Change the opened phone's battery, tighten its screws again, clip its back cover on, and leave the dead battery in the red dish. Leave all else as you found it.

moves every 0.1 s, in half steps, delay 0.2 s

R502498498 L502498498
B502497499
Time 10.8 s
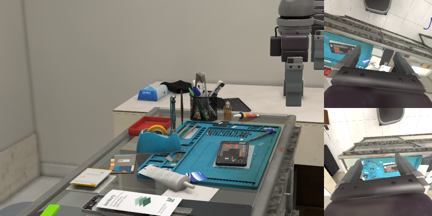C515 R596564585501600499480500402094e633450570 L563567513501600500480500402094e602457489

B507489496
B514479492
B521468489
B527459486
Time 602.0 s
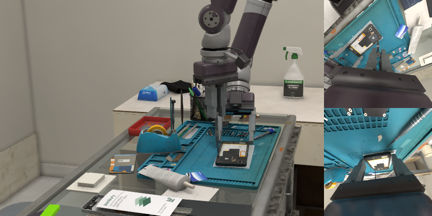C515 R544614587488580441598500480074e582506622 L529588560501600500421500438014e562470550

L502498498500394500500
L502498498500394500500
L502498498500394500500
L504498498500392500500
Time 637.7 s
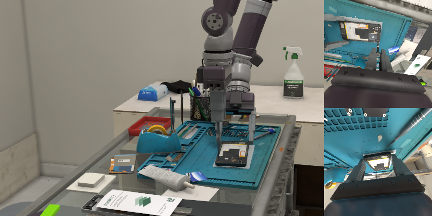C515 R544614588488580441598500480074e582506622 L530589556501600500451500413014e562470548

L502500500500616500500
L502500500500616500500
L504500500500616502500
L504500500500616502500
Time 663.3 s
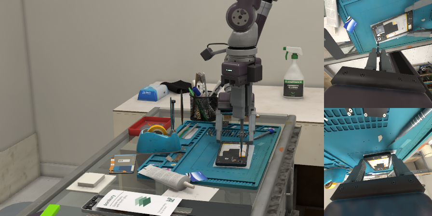C515 R544614587488580441598500480074e582506622 L544587553501600501555499584014e568465546

L502500502500500502500
hold
hold
hold
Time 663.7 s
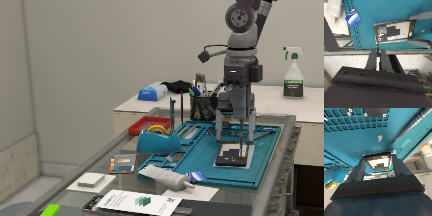C515 R544614588488580441598500480074e582506622 L544587553501600500551500586014e568465547

L504500496
L505502494
L503504494
L502504498
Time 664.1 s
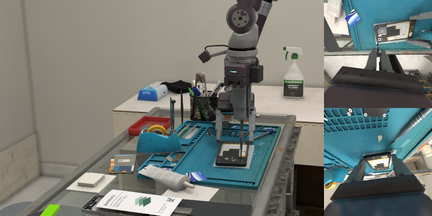C515 R544614588488580441598500480074e582506622 L544588553500600500551500586014e568465546

L502504500
hold
L502500500
hold
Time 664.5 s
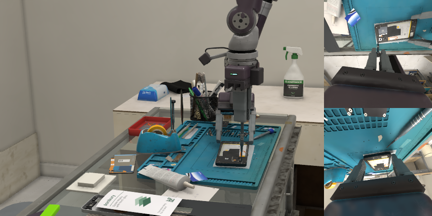C515 R544614588488580441598500480074e582506622 L544589553501600500551500586014e567466546

hold
L502496500
L502494500
L504494500
L504496502
L504498502
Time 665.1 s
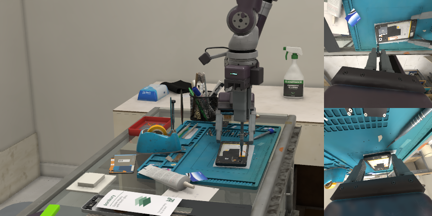C515 R544614587488580441598500480074e582506622 L544588553500600500551500586014e567466546

L502500500
L502502500
L502502500
hold
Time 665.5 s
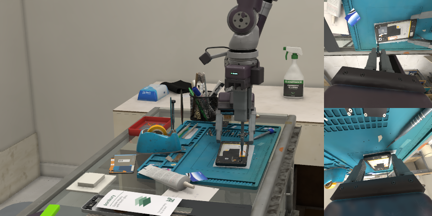C515 R544614588488580441598500480074e582506622 L544589553501600500551500586014e567466546

L504500500
hold
hold
hold
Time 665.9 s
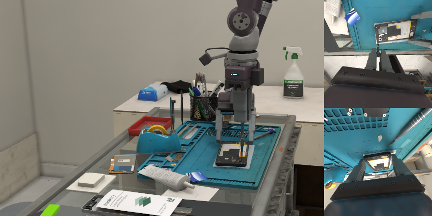C515 R544614588488580441598500480074e582506622 L544589553500600500551500586014e567466546

L502500500
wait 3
L502502502500506500500
L502502500500546500500
L502502500500588500500
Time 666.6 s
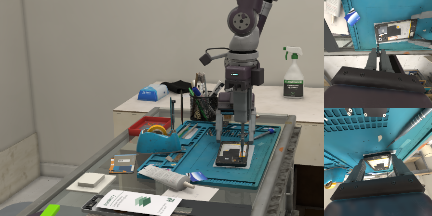C515 R544614588488580441598500480074e582506622 L544589553501600500552500585014e567466547

L502502500502610500500
L502502500502616500500
L502500500500616500500
L502500500500618500500
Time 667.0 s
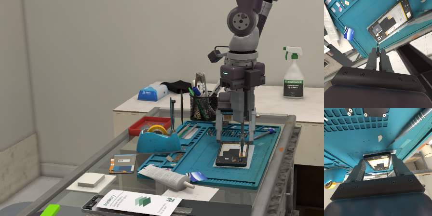C515 R544614588488580441598500480074e582506622 L544589553500600500595499531014e567466546

L500502500500616500500
L500502500500616498500
L502502500500616500500
L502502500502614500500
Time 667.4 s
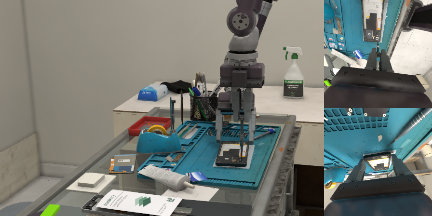C515 R544614587488580441598500480074e582506622 L544589553501600500586499449014e567466546

L502502500500616500500
L502502500500616500500
L502502500500618500500
L502502500500616500500
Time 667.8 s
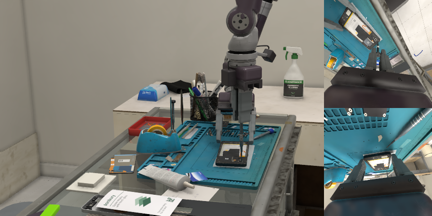C515 R544614587488580441598500480074e582506622 L544589553501600500511500401014e567466546

L502502500500616500500
L504502500500616500500
L504502500500616500500
L504502500500616500500
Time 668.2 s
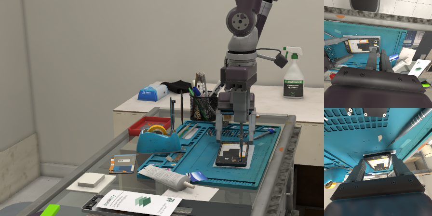C515 R544614587488580441598500480074e582506622 L544589553501600501441501419014e567467546

L504502500500616500500
L504502500500616500500
L504502500500616500500
L504502500500616500500
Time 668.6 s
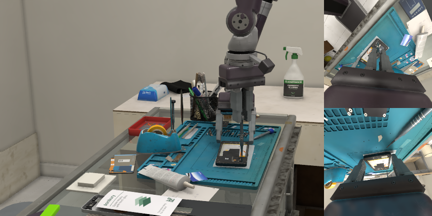C515 R544614587488580441598500480074e582506622 L544589553501600500401501489014e567467546

L504502500500616500500
L504502500500616500500
L504502498500616500500
L504500498502608500500
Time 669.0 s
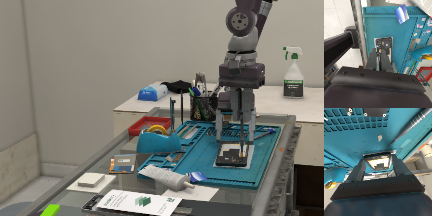C515 R544614587488580441598500480074e582506622 L544589553501600500425501566014e567467547

L504496498502570500500
L502492500500520500500
L502492500500460500500
L502494502498412500500
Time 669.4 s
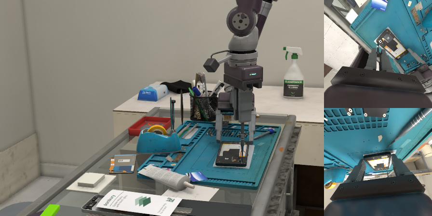C515 R544614587488580441598500480074e582506622 L544589553501600500466500594014e568466546

L502498500498388500500
L502498500498384500500
L502498500500386500500
L502498500500388500500
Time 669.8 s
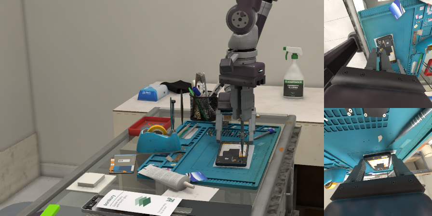C515 R544614588488580441598500480074e582506622 L544588553501600500412501548014e568466546

L502500500500386500500
L502500500498386500500
L500498500498384500500
L500498500500386500500
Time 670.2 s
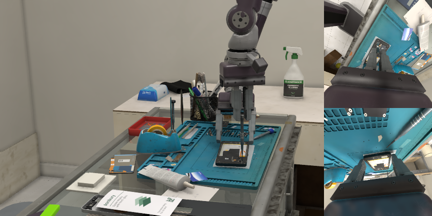C515 R544614587488580441598500480074e582506622 L544588553501600500405501468014e567466546

L502498500500384500500
L504498500500384500500
L502498500500384500500
L502498500500386500500
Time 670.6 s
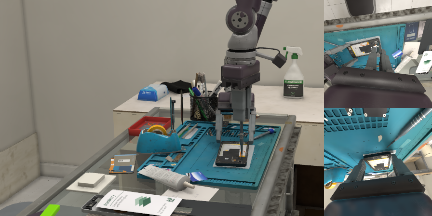C515 R544614587488580441598500480074e582506622 L544588553501600500460501408014e567466546

L504498500500386500500
L504498498500384500500
L504498498500384500500
L502498500498386500500
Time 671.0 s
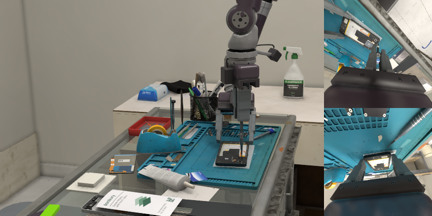C515 R544614588488580441598500480074e582506622 L544588553501600501541500409014e567466546

L502498500498386500500
L502498500500384500500
L504498500500384500500
L504498500500384500500
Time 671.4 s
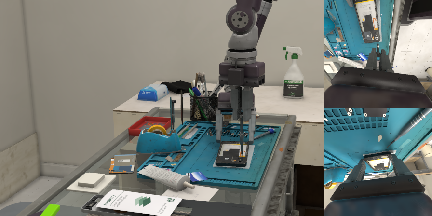C515 R544614588488580441598500480074e582506622 L544588553501600500595499469014e567465546

L502500500500386500500
L502500502500386500500
L502498502498386500500
L504498502498392500500
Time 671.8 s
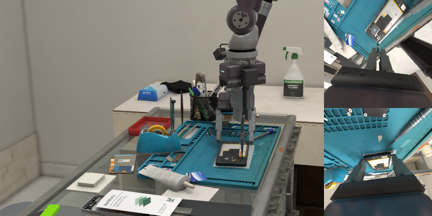C515 R544614588488580441598500480074e582506622 L544588553501600501587499549014e567466546

L504498500500430502500
L504500500500472502500
hold
L502500500
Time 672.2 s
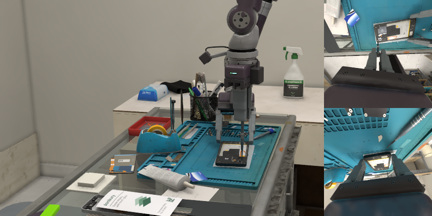C515 R544614588488580441598500480074e582506622 L544588553500600500551500586014e567465546

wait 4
L502500500
L502502500
L502504500
hold
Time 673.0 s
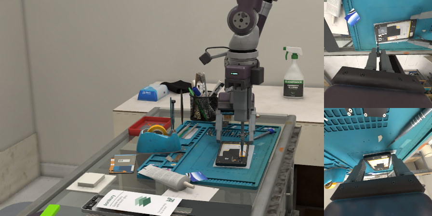C515 R544614588488580441598500480074e582506622 L544589553500600500551500586014e567466547

hold
hold
hold
L502500500500506500500
L502500500500546500500
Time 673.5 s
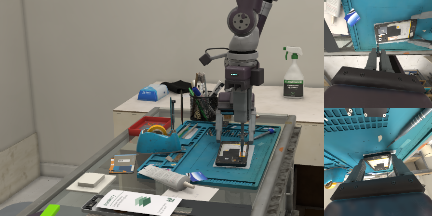C515 R544614588488580441598500480074e582506622 L544589553500600500551500586014e566466547

L502500500500588500500
L502500500500612500500
L502500498500616500500
L500500498500616500500
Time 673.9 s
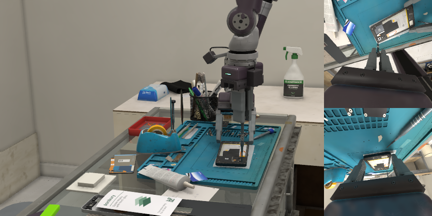C515 R544614588488580441598500480074e582506622 L544589553501600500587500549014e566466547

L500500500500616500500
L502500500500616500500
L502500500500616500500
L502500500500616500500
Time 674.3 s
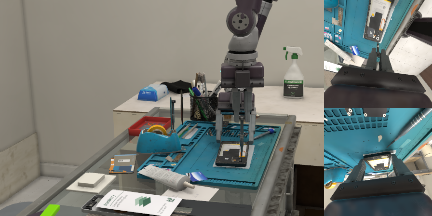C515 R544614588488580441598500480074e582506622 L544589553501600500595499468014e566466547

L502500500500616500500
L502500500500616500500
L502500500500616500500e502504498
L502500500500616500500
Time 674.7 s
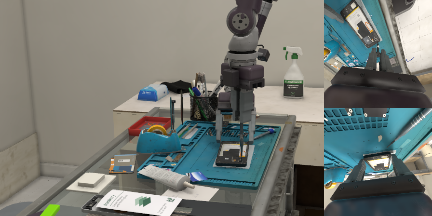C515 R544614588488580441598500480074e582506622 L544589553500600500540500408014e566466547

L502500500500618500500
L502500500500616500500
L502500500500614500500
L502500500500614500500
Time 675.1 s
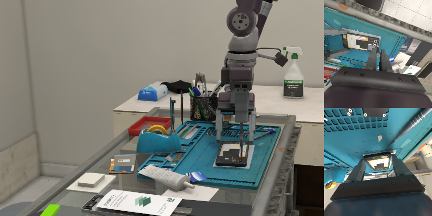C515 R544614588488580441598500480074e582506622 L544589553501600500459501409014e567466546

L502500500500614500500
L502502500500616500500
L502502498500616500500
L504500498500616502500
